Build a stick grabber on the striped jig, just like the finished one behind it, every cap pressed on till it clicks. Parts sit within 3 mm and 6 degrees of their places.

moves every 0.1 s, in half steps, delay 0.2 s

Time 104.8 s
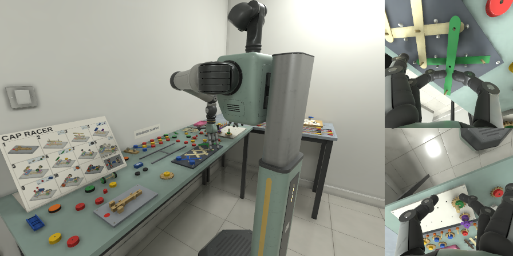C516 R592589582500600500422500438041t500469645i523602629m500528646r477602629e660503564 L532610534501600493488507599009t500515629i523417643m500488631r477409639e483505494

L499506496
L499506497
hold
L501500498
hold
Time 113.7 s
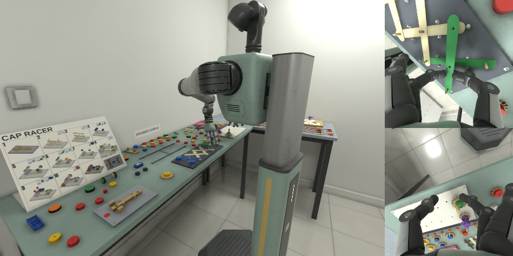C516 R592589582500600500422500438041t500469645i523602629m500528646r477602629e660503564 L532610534509595470490531595009t500515629i523417643m500488631r477409639e492512497

hold
hold
hold
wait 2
L499498496e505492504
L497500495e505486504
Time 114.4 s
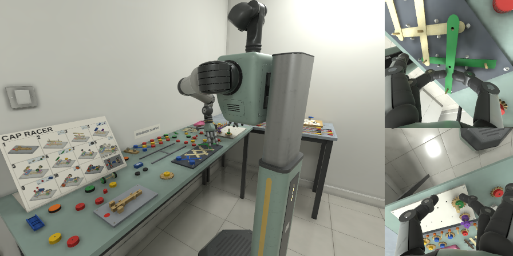C516 R592589582500600500422500438041t500469645i523602629m500528646r477602629e660503564 L532610534509595470490531595009t500515629i523417643m500488631r477409639e492512497

Le505492504
hold
Le507494504
L499500497
L501502496e509490505
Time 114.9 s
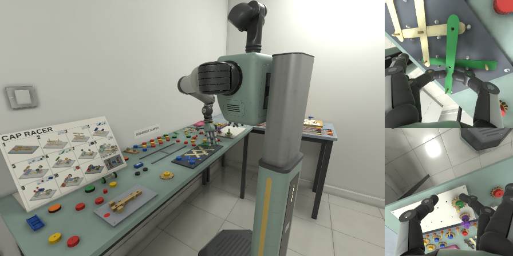C516 R592589582500600500422500438041t500469645i523602629m500528646r477602629e660503564 L531610534509595470490531595009t500515629i523417643m500488631r477409639e492510497

Le509488505
hold
L501500496
hold
L499500497
